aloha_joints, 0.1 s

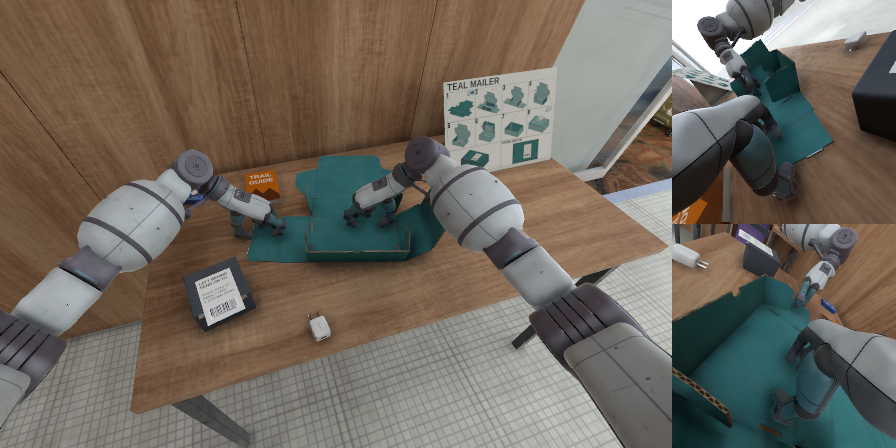R joints 68 22 -42 71 78 -80 -67, 774 -64 811, 2 4 -100, -5 100 4, 35, tips 22 20 139, 23 97 144, 9 54 93. L joints 59 38 -36 79 88 -78 -70, 726 229 803, 2 -9 -100, -5 99 -9, 32, tips 25 -21 135, 24 -93 135, 8 -54 93. Torso joints 486. Base. Head 2 48. Camera 185 4 1450, 68 3 -74, 4 -100 0
[1.034, 0.661, -0.622, 1.381, 1.533, -1.367, -1.227, 0.27, 0.025, -0.021, 0.135, 0.024, -0.093, 0.135, 0.008, -0.054, 0.093, 1.180, 0.389, -0.727, 1.243, 1.363, -1.393, -1.164, 0.30, 0.022, 0.020, 0.139, 0.023, 0.097, 0.144, 0.009, 0.054, 0.093, 0.486, 0.000, 0.000, 0.000, 0.041, 0.831]

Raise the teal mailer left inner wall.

[1.036, 0.654, -0.616, 1.368, 1.549, -1.371, -1.240, 0.23, 0.023, -0.025, 0.134, 0.024, -0.093, 0.135, 0.008, -0.054, 0.093, 1.183, 0.380, -0.749, 1.227, 1.335, -1.390, -1.162, 0.37, 0.023, 0.020, 0.140, 0.021, 0.113, 0.146, 0.009, 0.054, 0.092, 0.485, 0.000, 0.000, -0.001, 0.041, 0.831]
